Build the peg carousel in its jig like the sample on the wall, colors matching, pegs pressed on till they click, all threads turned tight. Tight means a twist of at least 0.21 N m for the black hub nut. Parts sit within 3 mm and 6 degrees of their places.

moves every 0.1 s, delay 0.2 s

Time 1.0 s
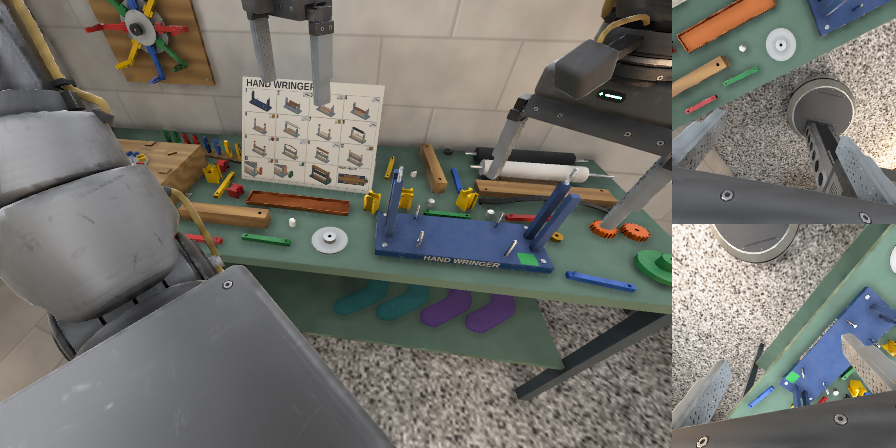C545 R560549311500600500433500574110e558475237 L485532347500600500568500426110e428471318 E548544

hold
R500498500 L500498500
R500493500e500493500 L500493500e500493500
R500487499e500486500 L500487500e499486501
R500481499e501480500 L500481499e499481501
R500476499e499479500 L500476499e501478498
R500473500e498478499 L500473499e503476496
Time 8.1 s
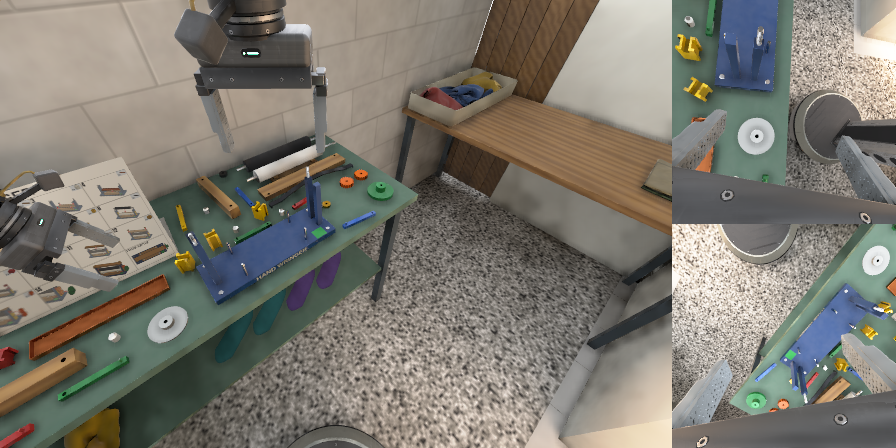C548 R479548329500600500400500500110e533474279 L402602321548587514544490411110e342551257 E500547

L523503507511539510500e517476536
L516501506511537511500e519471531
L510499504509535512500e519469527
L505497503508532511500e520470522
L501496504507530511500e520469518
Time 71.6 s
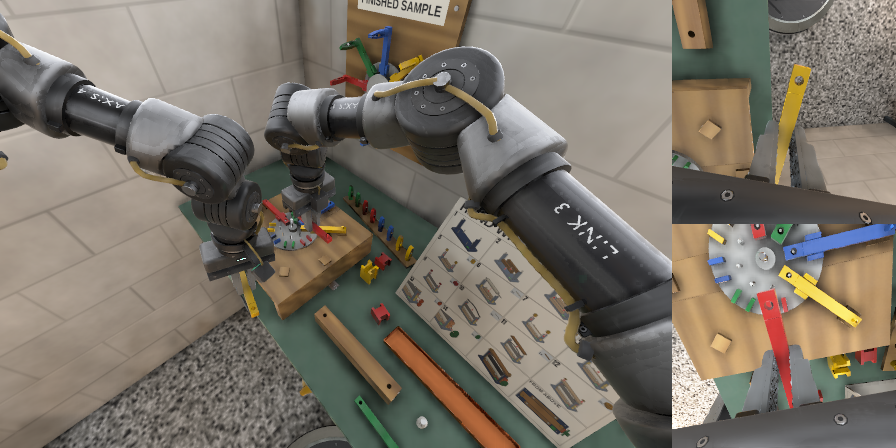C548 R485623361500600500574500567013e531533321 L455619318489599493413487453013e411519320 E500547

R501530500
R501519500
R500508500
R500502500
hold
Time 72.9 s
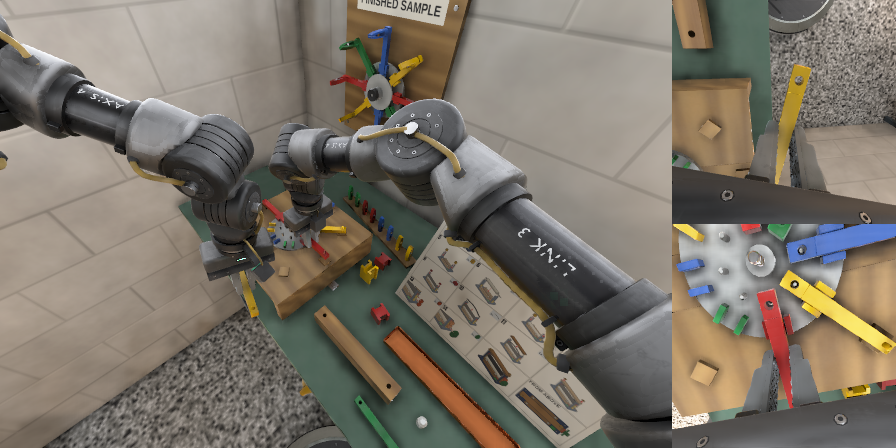C548 R483638361500600501574500567013e527546321 L455619318489599493413487453013e410519320 E500547

R500503500
R500505500
R500505500
R500505499
R500500500
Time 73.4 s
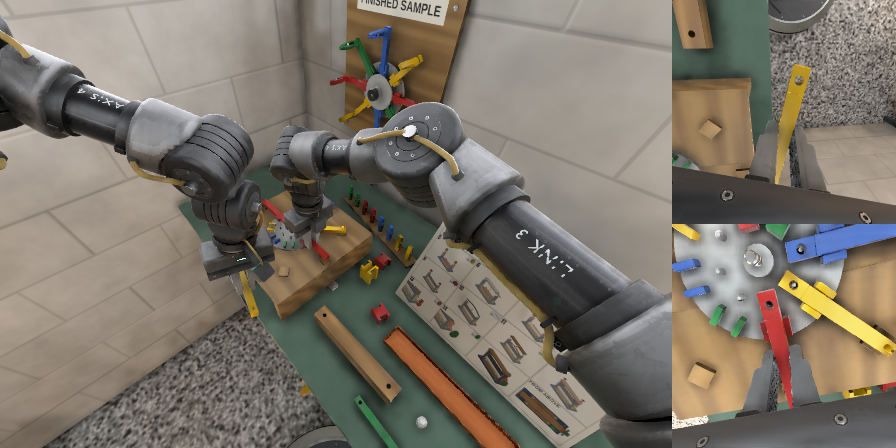C548 R484640362499600501574500567013e527547321 L455619318489599493413487453013e410519320 E500547

hold
R500500500
R500500499
hold
hold
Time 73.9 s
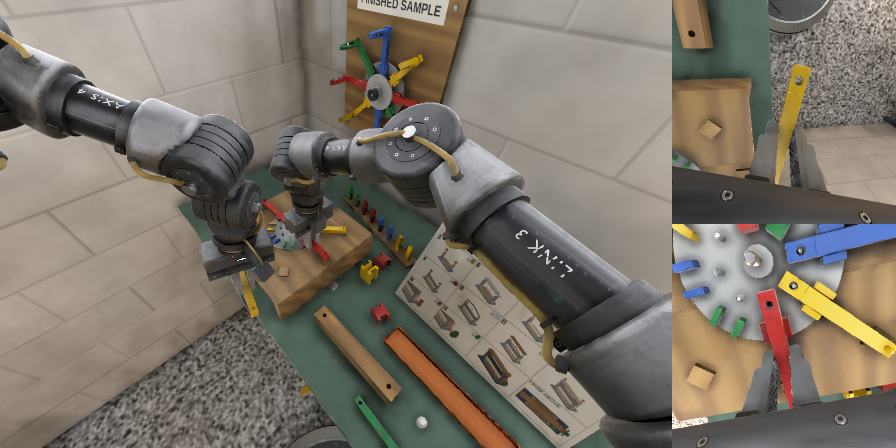C548 R484639362500600501574500567013e527547321 L455619318489599493413487453013e410519320 E500547

hold
R500498500
R500498499
R500501499
R500504500
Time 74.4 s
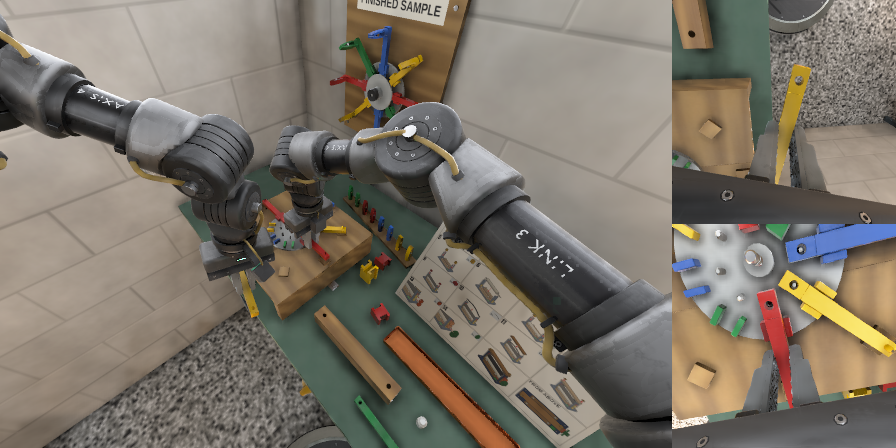C548 R484639362499600501574500567013e527547321 L455619318489599493413487453013e410519320 E500547

R500505500
R500506500
R500506500
R500505500
R500503500
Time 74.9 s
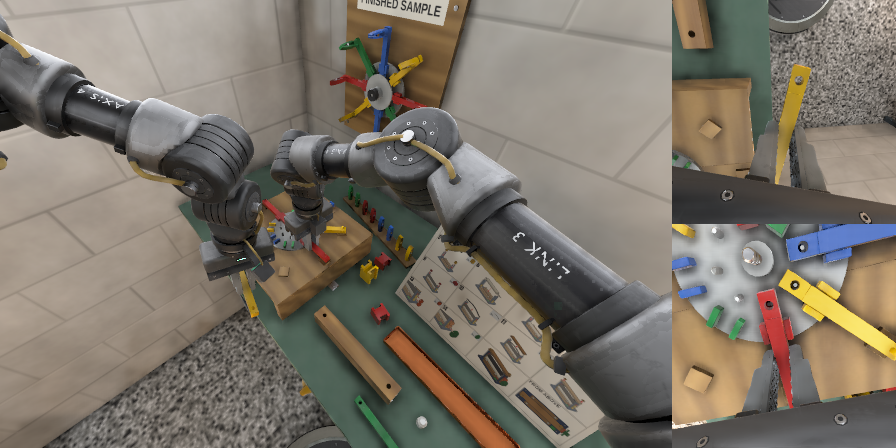C548 R484642361499600500574500567013e526549321 L455619318489599493413487453013e410519320 E500547

R500499500
hold
hold
hold
hold
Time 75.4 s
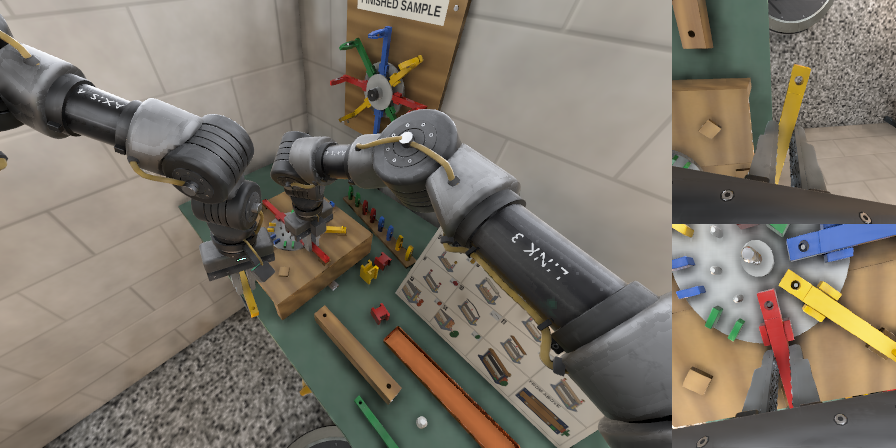C548 R484642361499600500574500567013e526549321 L455619318489599493413487453013e410519320 E500547

hold
R500500500500500500511
hold
hold
hold
hold
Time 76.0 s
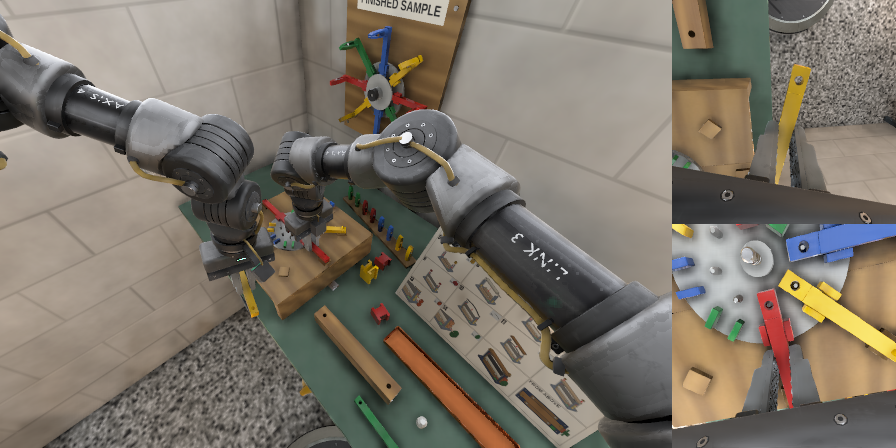C548 R484642362499600500574500567021e526549321 L455619318489599493413487453013e410519320 E500547

hold
R500496499
R500489499
R502476499499503500500
R505463496499509499500
R511456492499519499500
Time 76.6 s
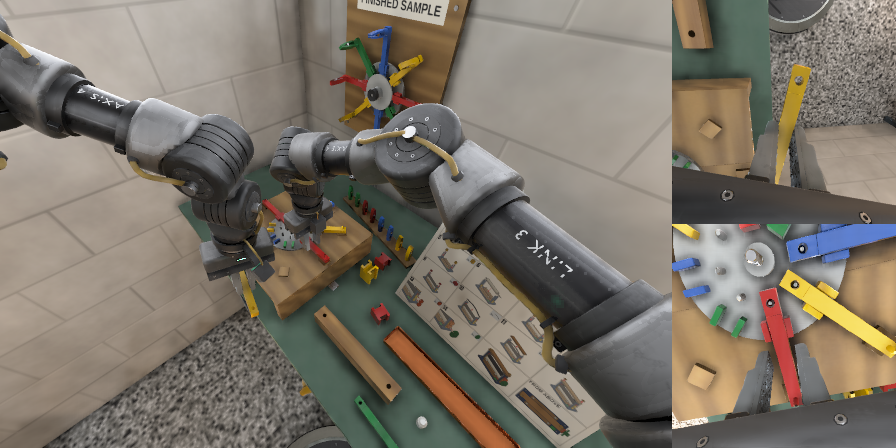C548 R484637361500600500575500566024e528545321 L455619318489599493413487453013e410519320 E500547

R517460487500530500500
R521471484500537500522e536475507 L500499503500498500500
R522485484499540500500e532481505 L500499510500495500500
R519494486499535500500e525486503 L498498521500490500500
R512499490499524500500e517493502 L495498534500484500500
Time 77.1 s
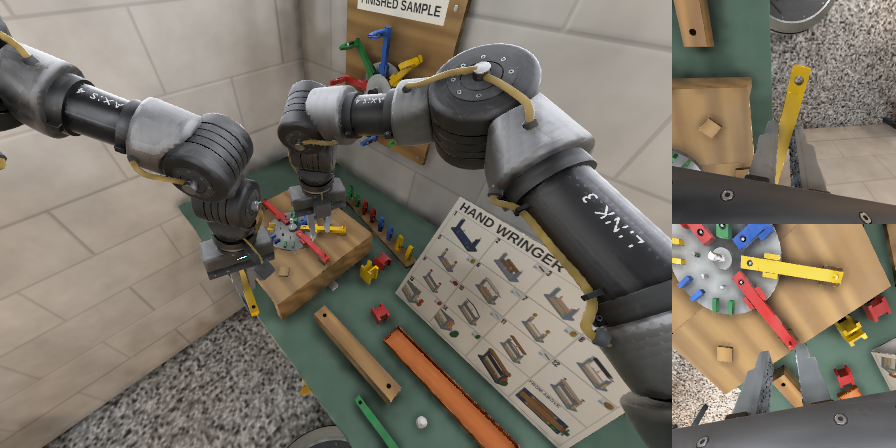C548 R491620356500600500597500524024e539533324 L455619319489599493414487451013e410519320 E500547

R506500494499513500500 L493499546500479500500
R502500498500505500500 L493500553500475500500
L493500556501473500500
L493500558501472501500
L493500558501472501500
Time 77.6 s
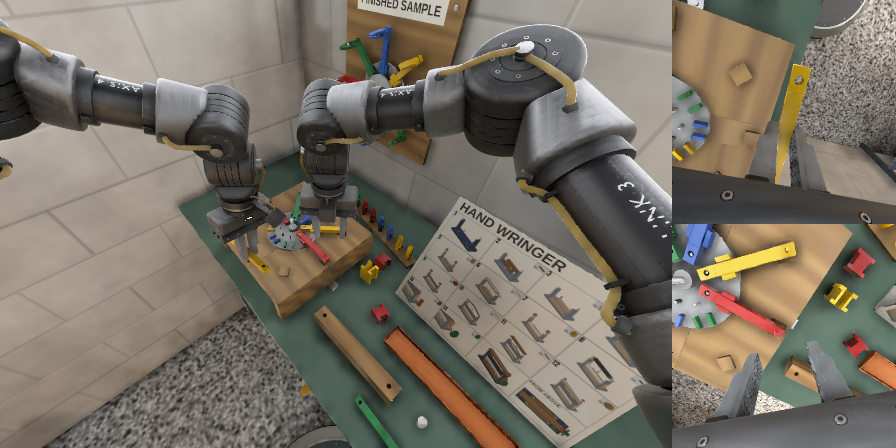C548 R496619352500600500600500493046e548530325 L452618343493599488441487421013e410523321 E500547

L494500557501473500500e529512510
L494503554501474500500
L495509547501477501500
L496518536501483501500
L498526522501490500500
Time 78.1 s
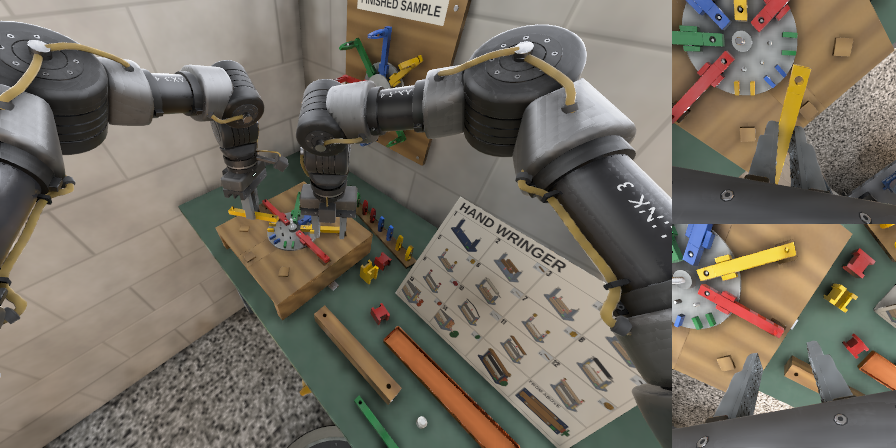C548 R496619352500600500600500493046e548530325 L448619370498599486481486403013e421529325 E500547

L500532511501495500500
L500533503
L500527500
L500518500
L501509500
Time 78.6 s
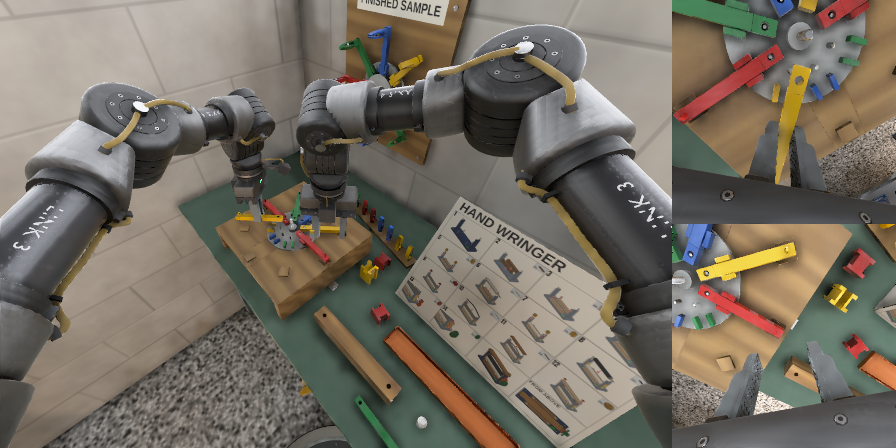C548 R496619352500600500600500493046e548530325 L447635378500599487494487401013e433546329 E500547

L501503499
hold
hold
hold
L500501500
L499501500500499500500
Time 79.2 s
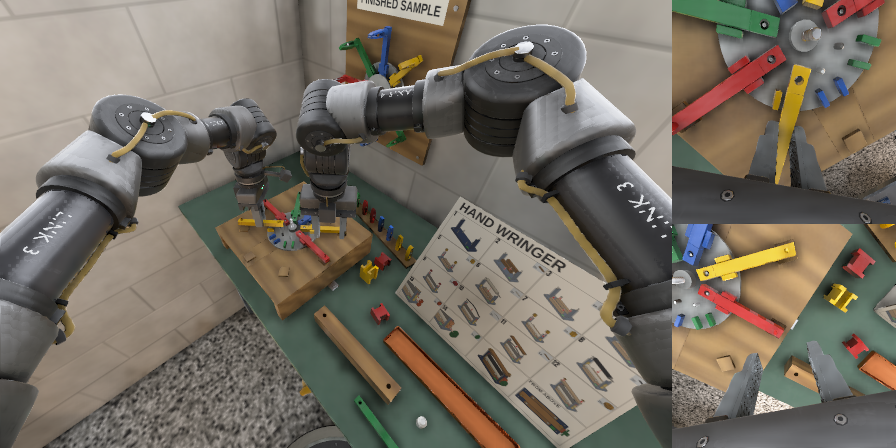C548 R496619352500600500600500493046e548530325 L447638378500599487494487401013e433548329 E500547

L500503500
L500504500
L500505499
L500505500
L500506500
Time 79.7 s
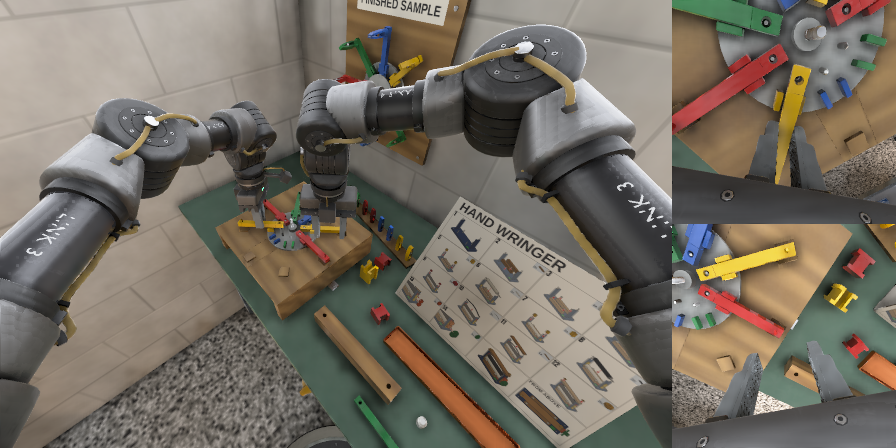C548 R496619352500600500600500493046e548530325 L447639378500599487495487401013e434549329 E500547

L500506499
L500506500
hold
L500499500
hold
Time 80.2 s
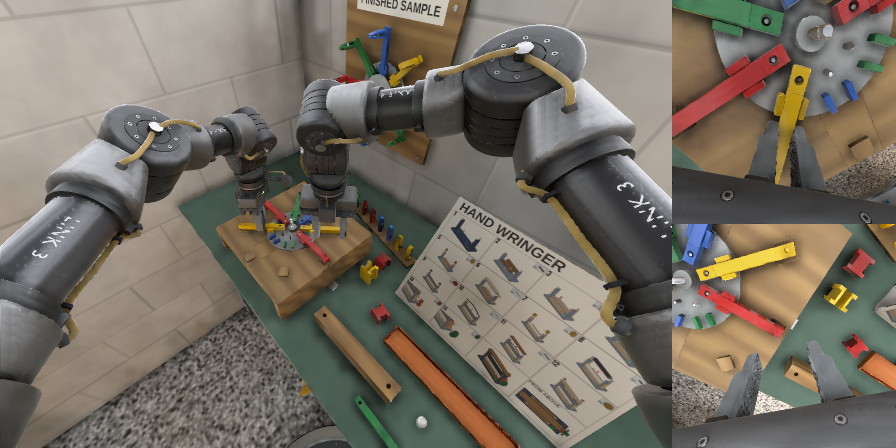C548 R496619352500600500600500493046e548530325 L447642379500599487495487401013e434551329 E500547

hold
hold
hold
hold
L500500500500500500511
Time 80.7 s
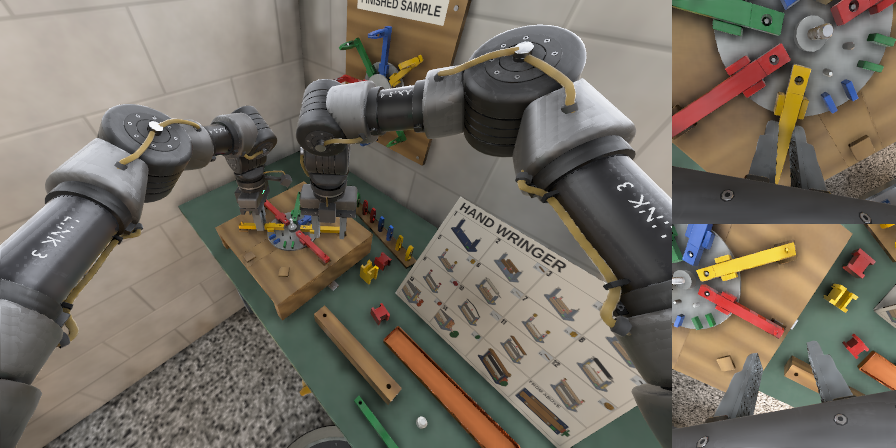C548 R496619352500600500600500493046e548530325 L447641379500599487495487401013e434551329 E500547

hold
hold
hold
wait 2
R500497500 L500496499
R500491500 L500488499
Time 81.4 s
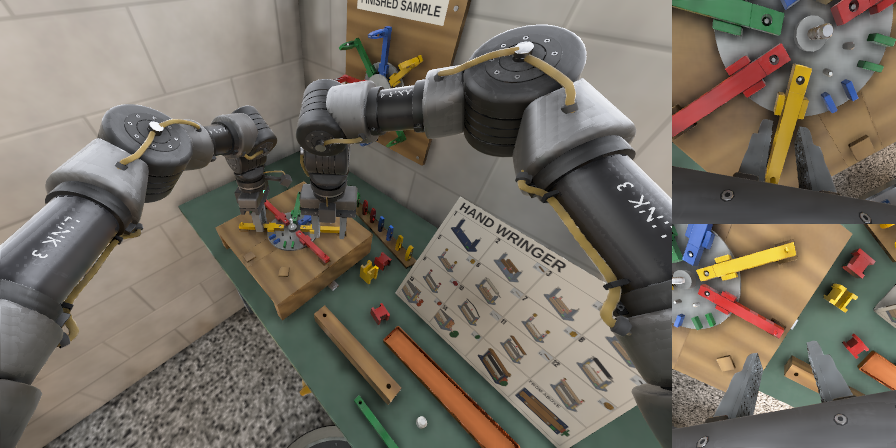C548 R496619352500600500600500493046e548530325 L447641379500599487495487401024e434551329 E500547

R500481500 L501476496500503500500
R500468499e500473492 L505461489500508500500
R500459498e499464488 L509456481502515499500
R500457498 L514463473506522498500
R500459499 L516474470510525497500
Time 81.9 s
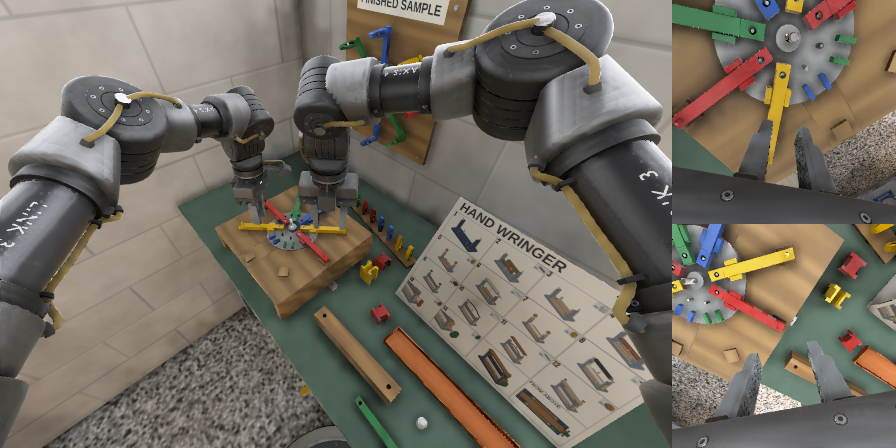C548 R496609352499600500600501493046e548524323 L449629375499599488487488402024e430542328 E500547

R499459500e497471486 L514484475508522497500
R499461500e495469483 L511494481503516498500
R501470501 L507499489500509499500
R502482501 L503500496500503500500
R501492500
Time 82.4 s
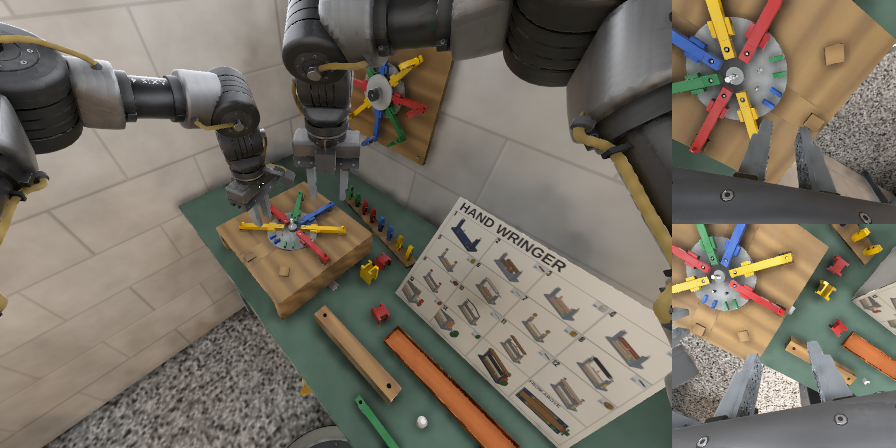C548 R496586352500600500600500493046e547505315 L456619363501600500452500413024e414528324 E500547

hold
R499500500
hold
hold
hold
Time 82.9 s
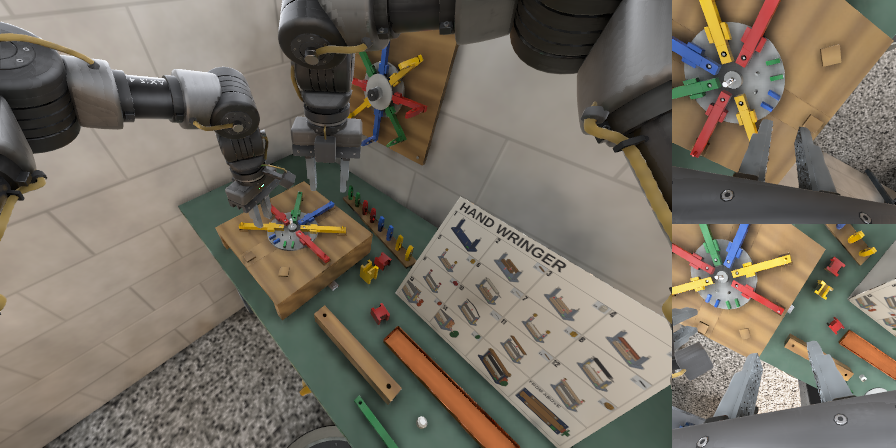C548 R496584352500600500600500493046e546504314 L455619363500600500451500413024e414527324 E500547

B499500498
B496500491
B492500481
R502499499 L502499499 B487500470
B483501459
B479501450
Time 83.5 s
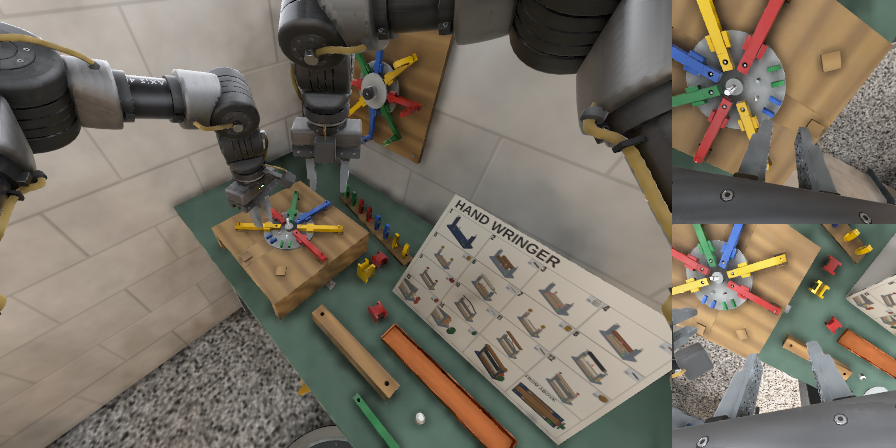C548 R496584352500600500600500493046e548504312 L456619363501600499452500413024e416527323 E500547

L502499499 B476501443
R501499498 B473502437
L500500499 B470502429
R501499499 B468502426
B467502424
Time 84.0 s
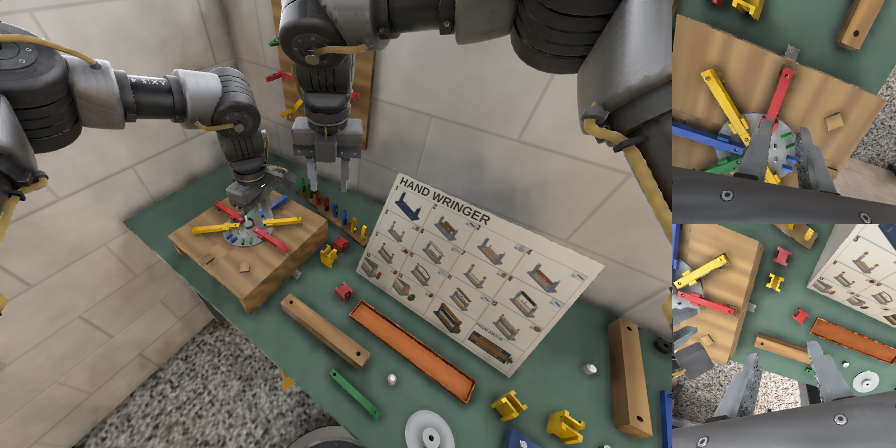C548 R496584352500600500600500493046e546504314 L456619363500600499452500413024e414528323 E500547

L501499500500501500500 B466503420
B466503420
B467503424
B468502428
L498500499 B470502431
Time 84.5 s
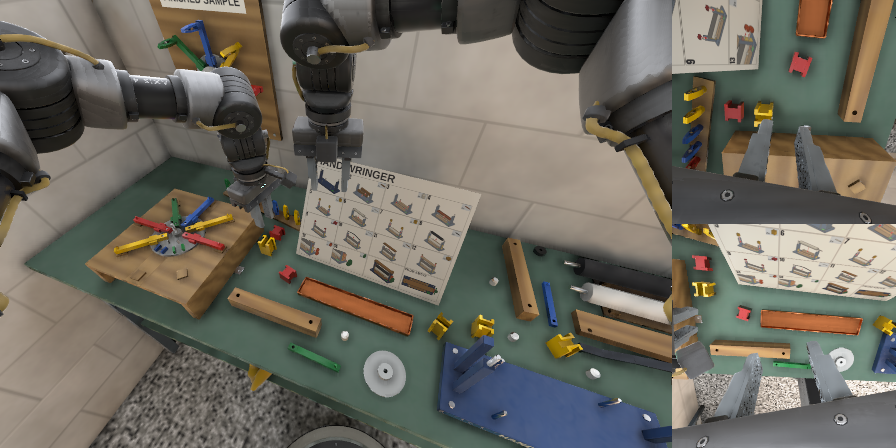C548 R496584352499600500600500493046e546504314 L456619363500600499451500413024e414528324 E500547

B472502435
B475502442
B479502451
L499500500 B483501460
R497501501 L497501501 B487501469
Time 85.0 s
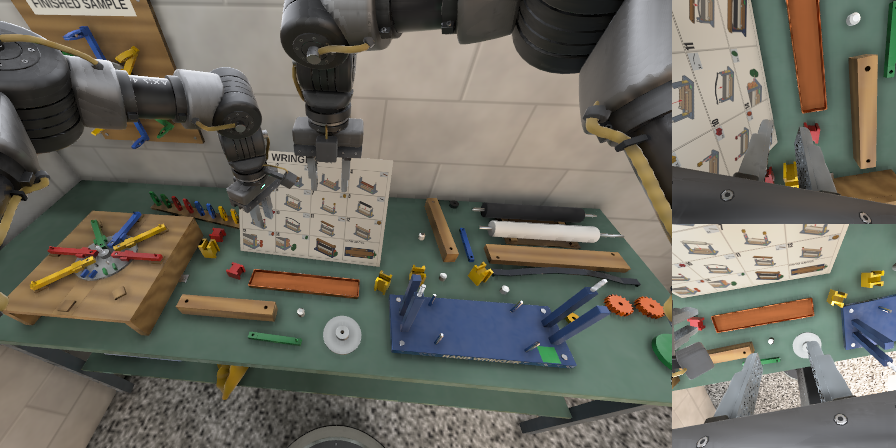C548 R496584352499600500600501493046e548504313 L456619363500600499451500413024e416528325 E500547

B491501479
B495501489
R498500501 L498500500500499500500 B499501493
B503501488
B505501477
